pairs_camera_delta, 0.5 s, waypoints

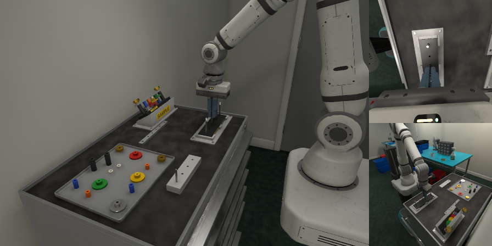R 102 -34 917, 2 89 46, -91 -17 38, 3. Base. Camera 457, -2 -89 -46

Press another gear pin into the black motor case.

position x=+0 y=+10 z=+5 grip=-3 | base forward=+0 left=+0 turn_left=+0.0
